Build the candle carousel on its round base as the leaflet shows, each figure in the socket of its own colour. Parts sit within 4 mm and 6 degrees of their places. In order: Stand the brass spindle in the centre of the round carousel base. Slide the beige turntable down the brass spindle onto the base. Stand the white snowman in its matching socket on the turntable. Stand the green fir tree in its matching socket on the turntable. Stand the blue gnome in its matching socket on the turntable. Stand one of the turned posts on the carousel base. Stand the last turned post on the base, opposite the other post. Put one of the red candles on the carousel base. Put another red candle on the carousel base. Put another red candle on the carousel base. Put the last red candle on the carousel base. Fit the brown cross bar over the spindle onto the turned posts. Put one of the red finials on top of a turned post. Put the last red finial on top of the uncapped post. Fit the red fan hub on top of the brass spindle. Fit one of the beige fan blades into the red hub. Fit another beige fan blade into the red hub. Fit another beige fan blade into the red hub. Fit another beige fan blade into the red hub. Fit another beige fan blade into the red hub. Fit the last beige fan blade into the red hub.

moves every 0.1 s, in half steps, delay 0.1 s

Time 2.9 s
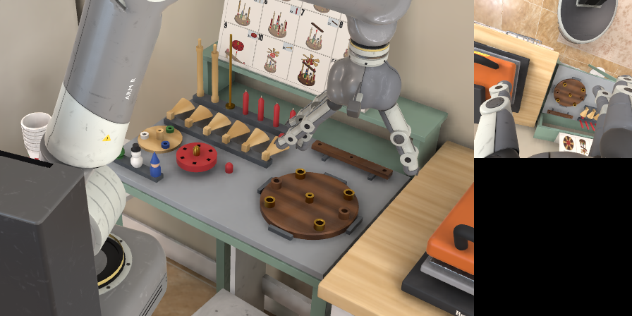C536 R554688515500600500406500535152t500407676i530619662m500590678r470619662e477586463

R498502502t500507500i500505496m500494500r500505496
R496500511t500512500m500488500
R493500524502498500500t500511500m500489500
R486506540504498499500t500509499m500490499
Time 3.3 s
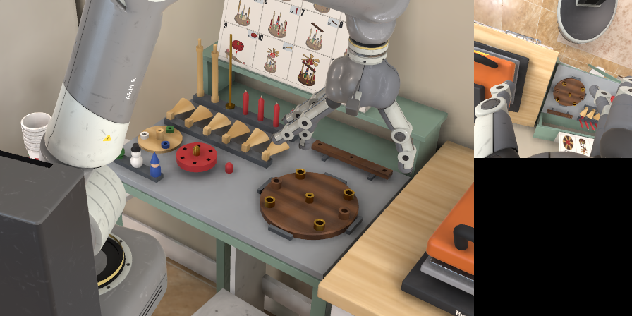C536 R554687517500600500406500535141t500416677i530623658m500581679r470623658e477586464

R479510557504496499500t500508499m500490499
R474516575506496499500t500507500m500489500
R471520587508496498500t500507500m500488500
R468522592508494500500t500507500m500488500
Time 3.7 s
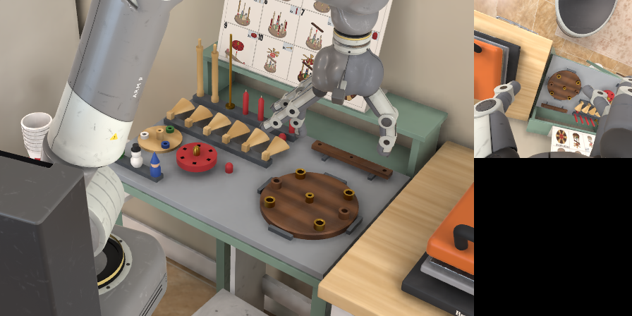C536 R549690531501600504405499532120t500425676i530623659m500568678r470623659e479586466

R466520595508494500500t500507500m500488500
R468522594510494498500t500508500m500488500
R468524594510494498500t500508499m500488500
R468522594510494498500t500509500m500488500
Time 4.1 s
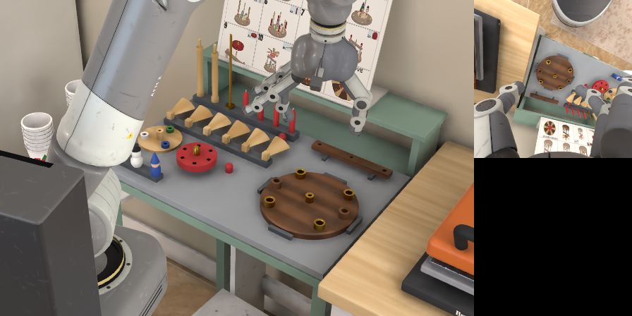C536 R541694552501600510404498528097t500433676i530623659m500553678r470623659e486589471

R470522594510494500500t500509500m500488500
R468524592510494500500t500510500m500488500
R468524594510496498500t500510500m500488500e532524536
R468524594510496498500t500510500m500488500
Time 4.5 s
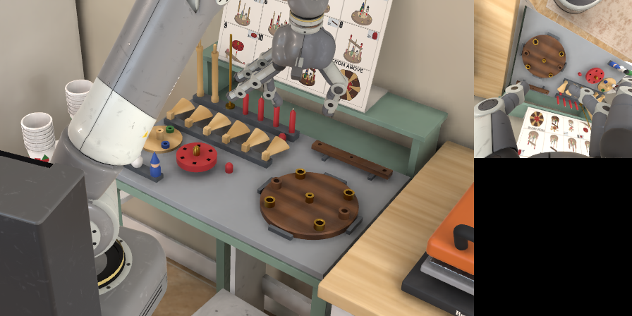C536 R534699573500599516403496524073t500443676i530623659m500539678r470623659e493593479

R470524594510494500500t500511500m500490500
R470524594510494500500t500511500m500495500
R469524592508496498500t500512500m500496500
R468524594508496498500t500512500m500498500
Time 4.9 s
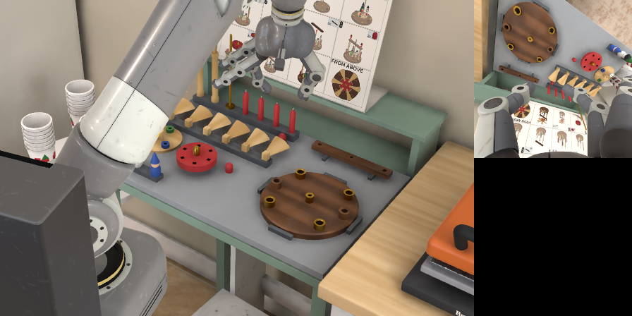C536 R527704594499598521402495520050t500455676i530623659m500529678r470623659e500600489

R468524594510494500500t500512500
R470524594510494500500t500502499m500497499
R472524593510494498500t500507498i500499500m500488497r500499500
R470526594510496498500t500505500i500502498m500501500r500502498
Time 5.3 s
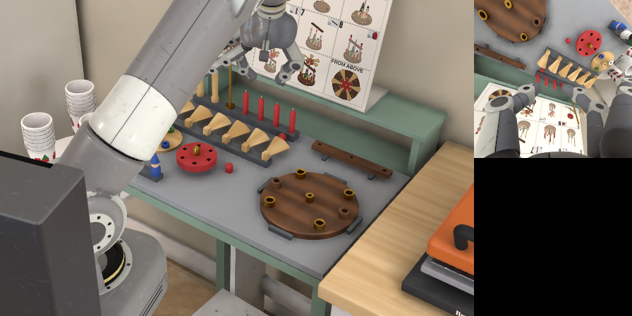C536 R520708612498597526401494516038t500465676i530623659m500527678r470623659e503608503

R469526592510496500500t500507499i500501499m500494499r500501499
R469526592510496500500t500500501i500505496m500506502r500505496
R472526593510494500500t500501500i500505496r500505496
R472528593510494500500i500503497
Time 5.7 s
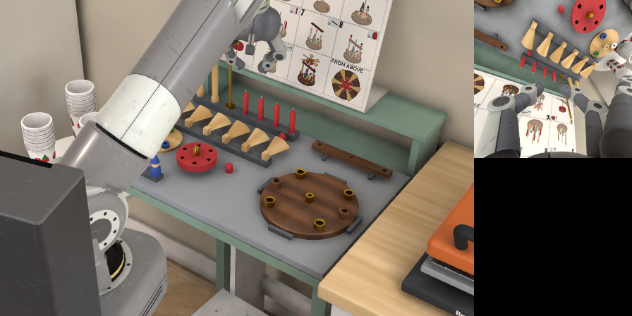C536 R512714635497595532401493512030t500470675i530623659m500523678r470623659e502618517

R471528591510496498500t500501500i500501499r500501499
R473528589510496498500i500502498m500501500r500501499
R476528582510496500500
R483530569508496500500
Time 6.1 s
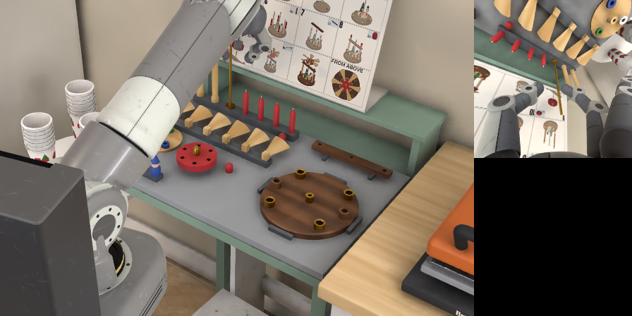C536 R505719655495593538401492507033t500470676i530623659m500526678r470623658e499632532

R488526551506498499500
R494520530
R498514513504500499500
R503508504
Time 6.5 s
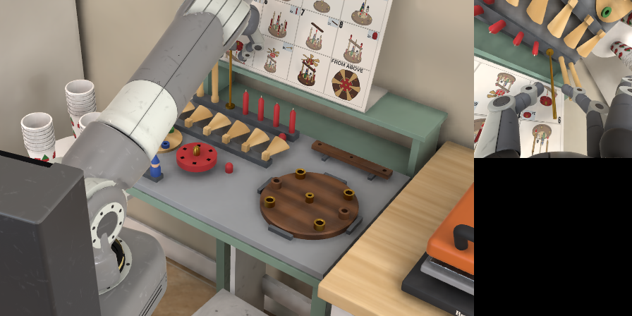C536 R502724665495591540401492506033t500470676i530623659m500527678r470623658e495642541

hold
hold
hold
hold
hold
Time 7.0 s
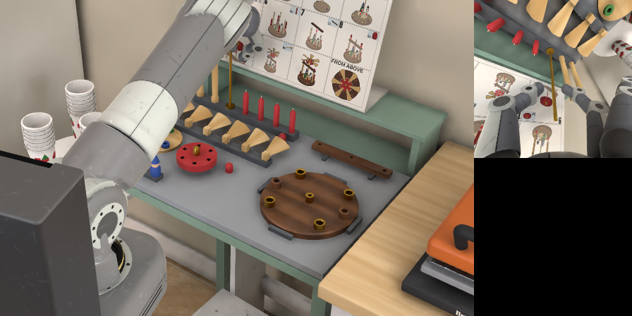C536 R502725665495591541401491506033t500470676i530623659m500527678r470623658e495643541

hold
R500504500
hold
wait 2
R498524498t500504501i500502498m500494500
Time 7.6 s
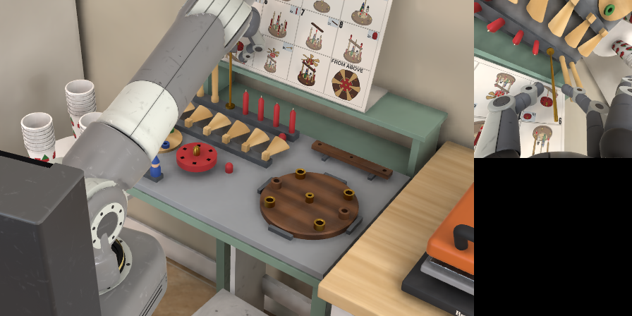C536 R502725665495591541401491506033t500470676i530623659m500527678r470623658e495643541

R495548497
R496560499t500505500
R500556500t500506500m500494500
R500546500t500506500m500494500
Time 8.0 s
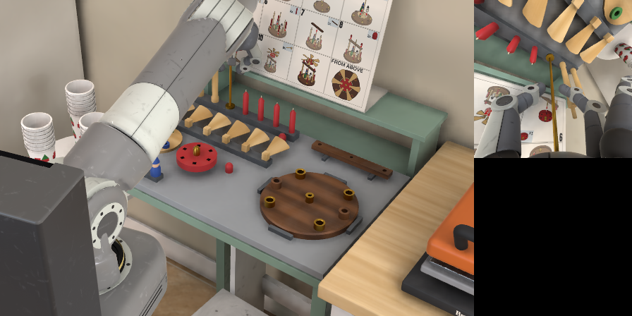C536 R501735665494591541401491506023t500474676i530622659m500521678r470623658e496646542

R500530500t500506500m500494500
R498514498t500506500m500494500
R500506498t500506500m500494500
Rt500506500m500494500
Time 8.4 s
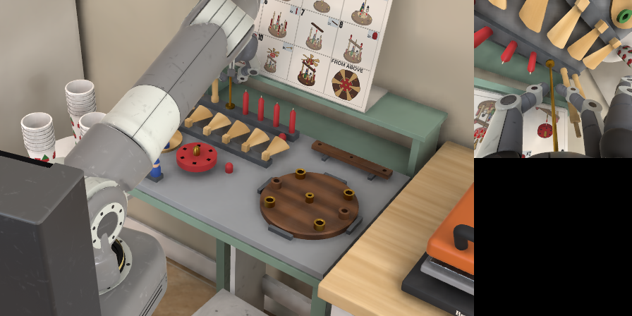C536 R501740665494591541401491506009t500481676i530622659m500514678r470623658e496649543

Rt500506500m500494500
Rt500501499m500498499
Rt500504498i500501499m500493497r500500499
Rt500507497i500498502m500488494r500497503
Rt500510496i500494505m500485493r500493506
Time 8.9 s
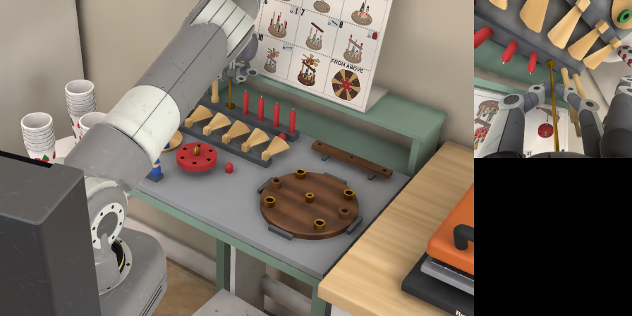C536 R501740665495591541401491506003t500484676i530622660m500511679r470623659e497649543

Ri500492507r500492506
Ri500491506m500485493r500491507
Ri500493505r500493505
Ri500493505r500493504
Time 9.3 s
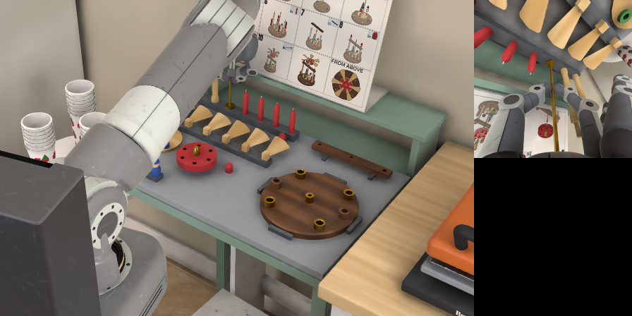C536 R501740665495591541401491506001t500486676i530614666m500510678r470615665e496649543

R500500500i500492505r500496502
R500494500i500495503r500495503
R500488500i500499500r500493504
R500478498i500498501r500493504
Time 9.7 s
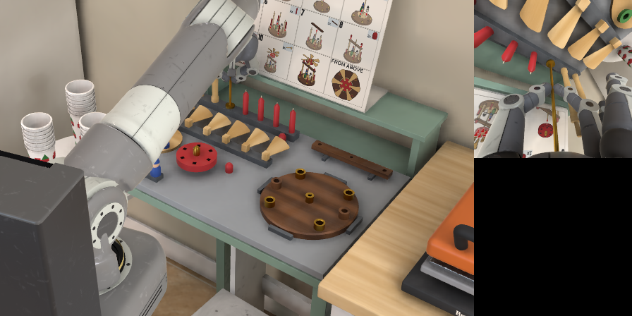C536 R501740665495591541401491506001t500486676i530604673m500510678r470607670e496649543

R499472496
R499472484500506500500i500496502r500496502e507468482
R502476469498514500500
R505480454498520500500
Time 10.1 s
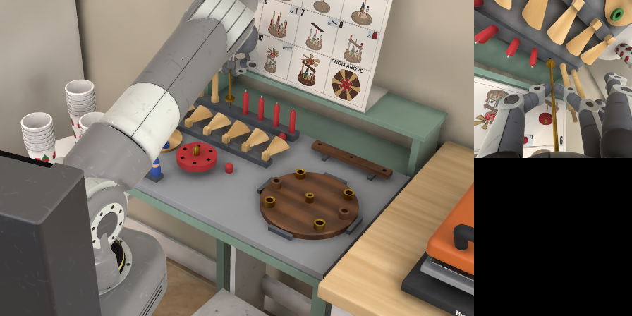C536 R501735664495591541401491506001t500486676i530603673m500510678r470600674e497644540

R505480446500524500500i500497501r500498501
R514482436498528500500
R521482431498532500500i500497501
R524486428498534500500i500496501r500499500
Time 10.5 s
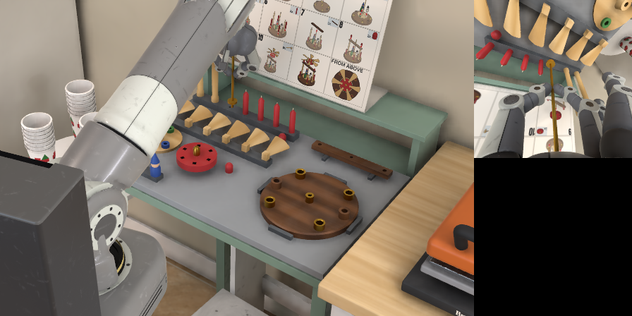C536 R503730654502591541403491523001t500486676i530599675m500510678r470598675e497630532

R528490427498536500500
R531494429498536500500
R533496430498536500500r500498500
R533498432498534500500
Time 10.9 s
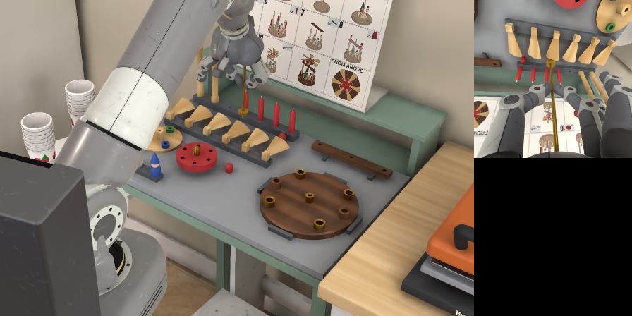C536 R510726636513591539414491551001t500486676i530594676m500509678r470596676e492616524

R533500432500534498500
R533502432500536498500
R533502432498536500500
R535502432498536500500
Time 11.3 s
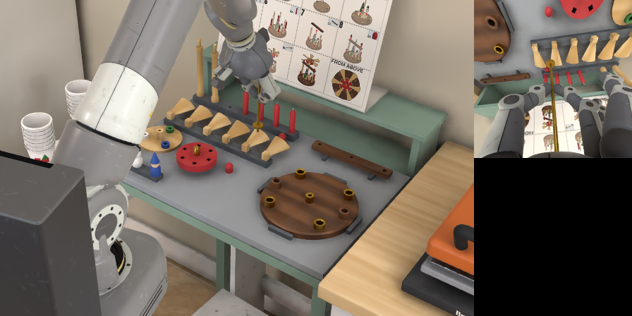C536 R518726621524591534431491572001t500486676i530594676m500509678r470594676e486607518

R537504431498536498500
R535506432498534498500
R536506434498534500500
R538506433498536500500
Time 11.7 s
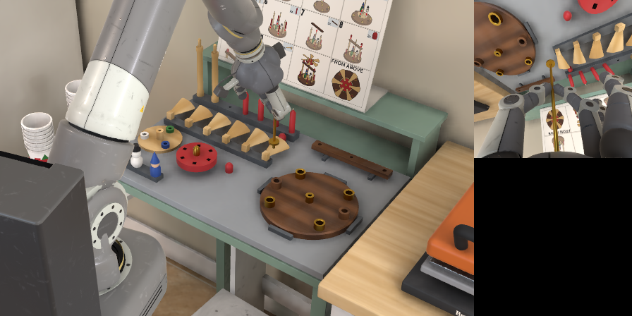C536 R527726606532591526453491588001t500486676i530594676m500509678r470594676e481602514

R537506431500536498500
R536510434500534498500
R534510436498534500500
R533510440498532500500
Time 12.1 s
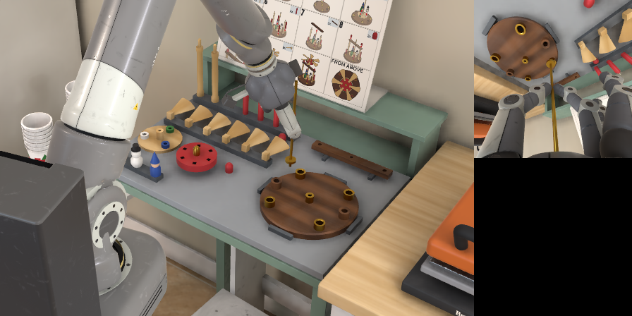C536 R534727592537591518475491596001t500486676i530594676m500509678r470594676e478600512

R530510447498528500500
R522510459498522498500
R518512468500516498500
R510512480500510500500
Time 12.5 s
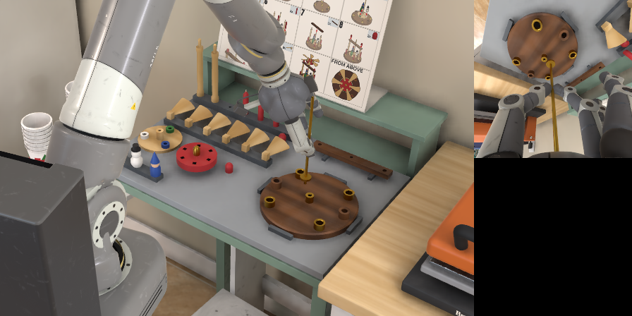C536 R542729579540591508500492600001t500486676i530594676m500509678r470594676e478599512

R506508489500506500500
R503506495
hold
hold
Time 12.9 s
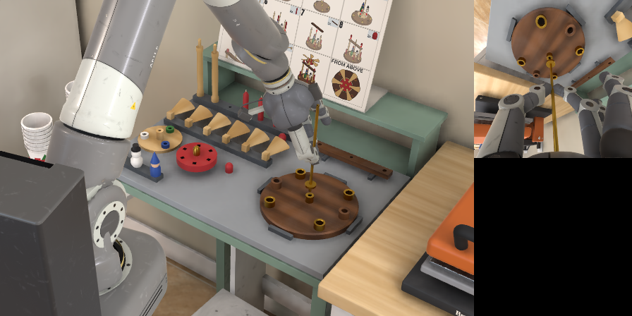C536 R544731576541591506505491599001t500486676i530594676m500509678r470594676e478600512

hold
hold
hold
hold
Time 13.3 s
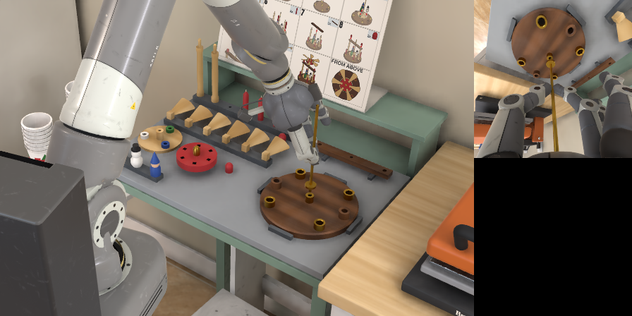C536 R544731576541591506505491599001t500486676i530594676m500509678r470594676e478600512

R500506500
R500508500498500500500
R500510500
R498512500
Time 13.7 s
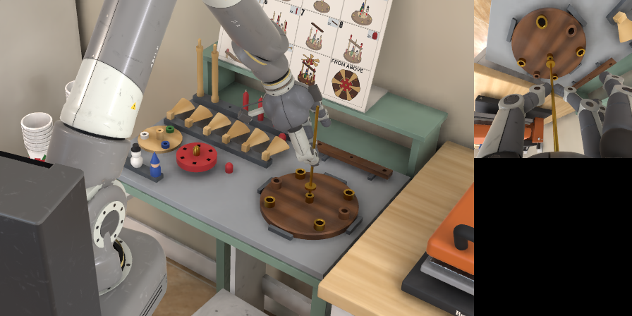C536 R544732576541591505505492600001t500486676i530594676m500509678r470594676e478600513

R498512498
R500510498
R500512500
R500516500
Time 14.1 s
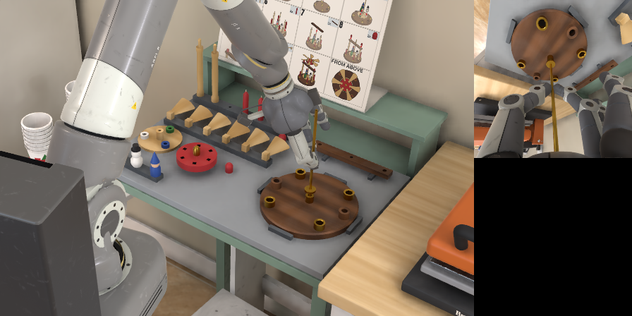C536 R544734575541591505505492600001t500486676i530594676m500509678r470594676e478601514

R500516500
R500512500
hold
hold
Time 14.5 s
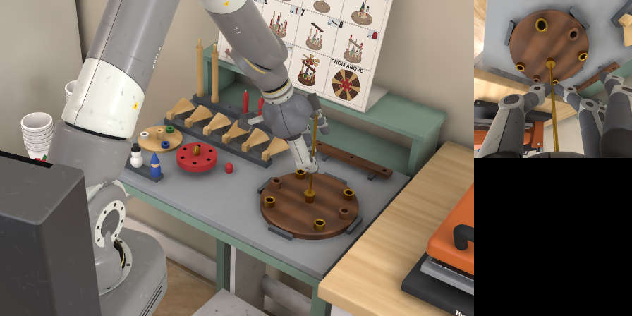C536 R544737576541591505505492600001t500486676i530594676m500509678r470594676e479603516

hold
R500504500t500505498m500493497
Rt500499500m500499500
R500504500t500498500m500501500
R500502498t500497500m500503500
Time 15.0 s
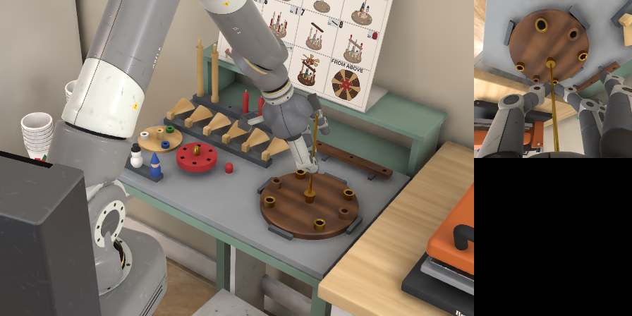C536 R544737576541591505505492600002t500485676i530594676m500510678r470594676e479603516

R500494498t500496500m500504500e502492487
R500482500t500492500i500509496m500510500r500509496e500486482
R500466500t500485500i500519490m500516500r500519490e495480475
R498456500i500518490m500515500r500518490e492478469
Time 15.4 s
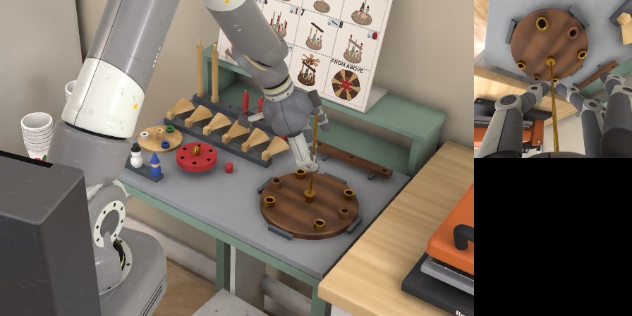C536 R544734575541591505505492600015t500479676i530599674m500517678r470599674e479602514

R496462501i500516489r500516489
R491476506500502500500i500513491r500513491
R479492516i500510493r500510493
R461504528500502500500i500506495r500506495
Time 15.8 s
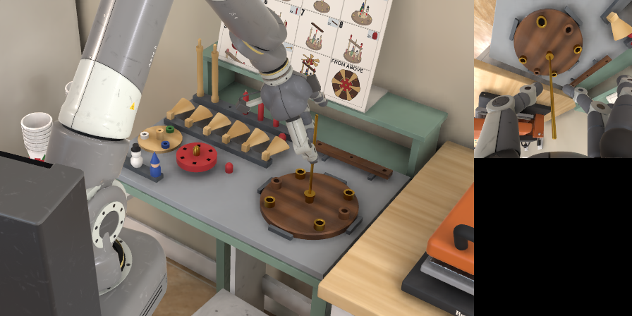C536 R542726576541591505506492599038t500468676i530621661m500530678r470621661e477598510

R443512540498504500500i500502498
R430516549498504500500i500502498r500502498
R422520557500504500500
R418522557500504498500
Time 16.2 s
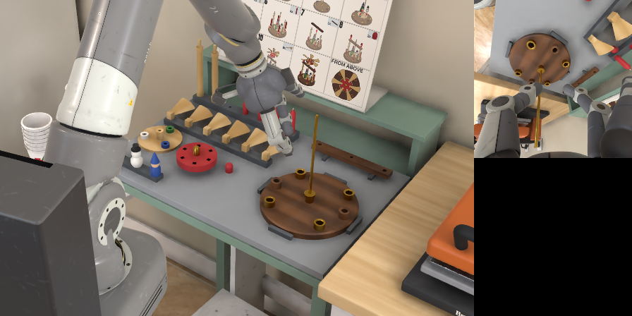C536 R529729586541591503508492599039t500468676i530624658m500530678r470624657e473600515

R416522560500504498500
R416526560500506500500
R417526562
R418524561500504500500
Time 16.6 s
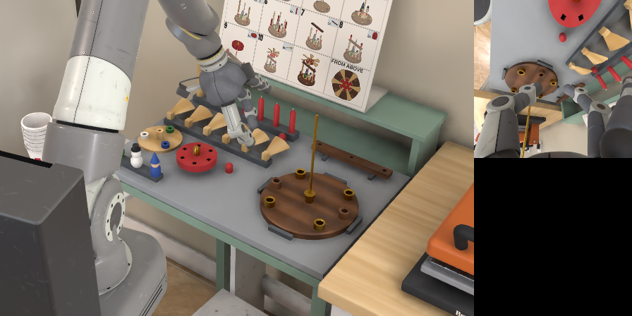C536 R510733599542591502513492599039t500468676i530624657m500530678r470625657e466605525

R418524559500504500500
R418526559500504502500
R418526559500504502500e473538540
R418528561500504500500e471542540
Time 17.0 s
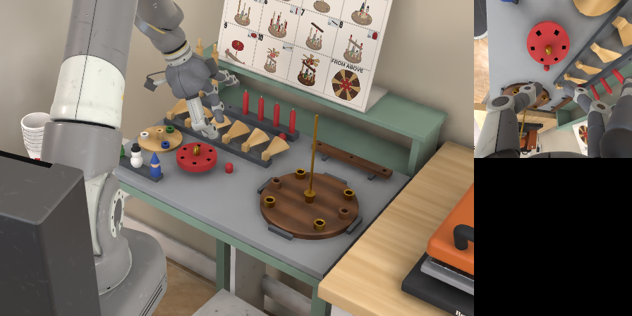C536 R492738612541591500516493598039t500468676i530624657m500530678r470625657e458613535

R418530561500504500500
R418530559500504500500
R422532557502504500500
R426534556502504500500
